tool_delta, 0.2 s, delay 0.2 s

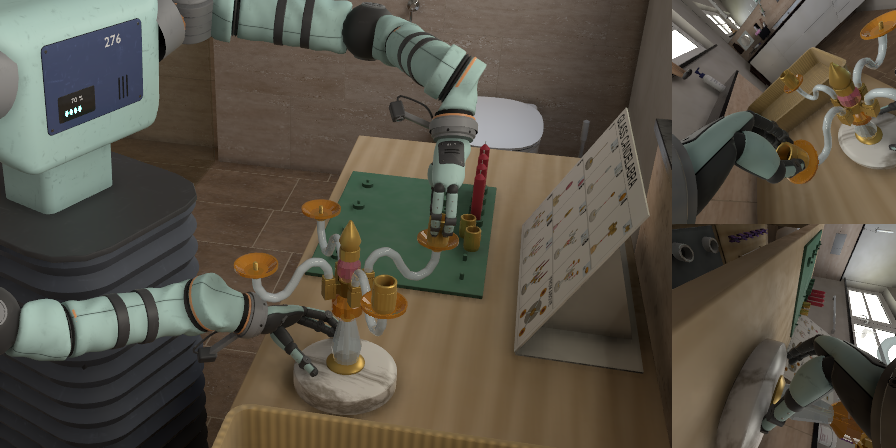R 1 783 1038, 74 59 -32, 45 -8 89, 80, tips 2 -6 103, 13 88 104, 3 85 105. L 155 573 1060, -3 100 -1, 0 1 100, 21, tips 17 -23 104, 19 -56 105, 4 -56 105. Base. Camera 818, 1 48 88, 100 -2 0

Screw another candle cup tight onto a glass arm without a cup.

R505498504501501500499t510500501i505497501m500500500 L500500501500500535485t495475491i499512496m501512495 B500500500
